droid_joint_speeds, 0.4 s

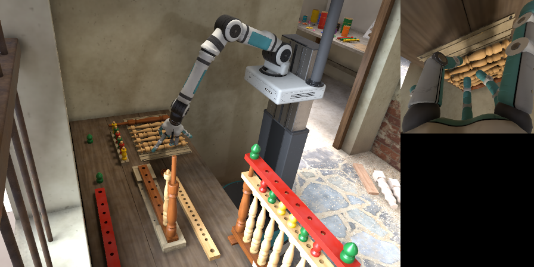R joints -9 61 92 137 -35 -58, 624 -9 95, 8 -39 -92, 25 -89 39, 39, tips 0 -27 147, 111 -36 131, 16 22 147, -16 22 147, -113 -37 129. Torso joints 866. Base. Camera 1078 1321 1004, -37 -77 -52, -92 39 7

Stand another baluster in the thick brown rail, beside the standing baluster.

[0.20, 0.00, 0.04, 0.30, 0.07, 0.09, 0.75, 0.000, 0.000, 0.000, 0.000, 0.000, 0.000, 0.000, 0.000, 0.000, 0.000, 0.000, 0.000, 0.000, 0.000, 0.000, 0.000, 0.000, 0.000, 0.000]
